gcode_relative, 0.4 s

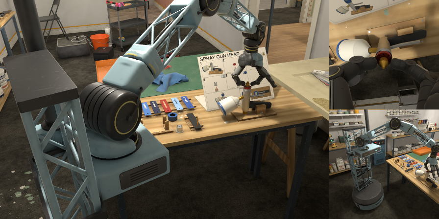R 874 299 976, -1 0 -100, 85 -52 -1, 25, tips 0 -25 158, 30 122 159, 0 22 160, -30 121 160. Base. Camera -149 -696 1628, 42 76 -49, 87 -50 -4

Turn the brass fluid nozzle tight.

G91 G1 X-0.4 Y0.2 Z0.3 A0.3 B0.0 C39.2 S24.3
M100 (index) 0.0 0.8 -1.1
M100 (ring) 0.0 1.7 -1.4
